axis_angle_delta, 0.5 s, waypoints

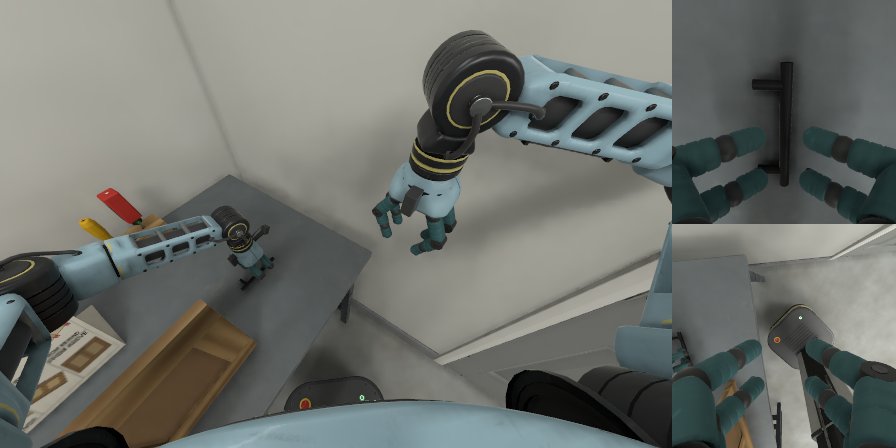R 338 -148 365, 0 -1 -100, -70 -71 1, 35, tips 18 -26 131, 19 26 131, -19 26 131, -19 -26 131. L 482 205 35, 0 0 -100, -64 -77 0, 24, tips 18 20 110, 19 -20 109, -19 -20 110, -19 20 109. Base. Camera 129 -8 664, 62 -7 -78, -10 -99 0

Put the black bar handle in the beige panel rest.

right position: 0.0 0.0 0.0; thumb: 0.0 -0.1 0.0; index: 0.0 0.0 0.0; middle: 0.0 0.1 0.0; ring: 0.0 -0.1 0.0
left position: -0.3 0.1 -4.5; rotation: 0.00 0.12 -0.99 0.5; gripper: 2.4; thumb: 0.0 0.0 0.0; index: 0.0 0.0 0.0; middle: 0.0 0.0 0.0; ring: 0.0 0.0 0.0
base: 0.0 0.0 0.0
